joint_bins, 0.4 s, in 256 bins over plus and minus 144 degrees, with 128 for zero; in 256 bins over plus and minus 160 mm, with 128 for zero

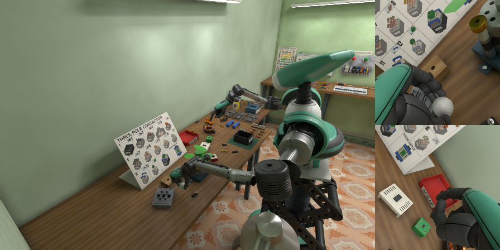R joints 56 52 -37 122 57 -86 31, 492 -168 999, 0 -1 -100, 94 34 0, 0, tips 33 78 94, 29 110 121, 5 40 64, -10 37 58, -22 37 55. L joints 111 82 -121 104 89 -35 -2, 505 362 867, 1 -1 -100, -92 39 -1, 25, tips 15 -26 124, 24 -65 126, 6 -65 126, -10 -43 56, -22 -42 51. Torso joints 242. Base. Camera 112 1028 1578, 42 -79 -44, -89 -45 -4

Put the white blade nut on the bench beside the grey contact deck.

128 128 128 128 128 128 128 0 128 128 128 128 128 128 128 128 128 128 128 128 128 128 128 128 128 128 128 128 129 128 25 127 129 129 128 128 128 128 128 128 128 128 128 128 128 128 128 128 128 128
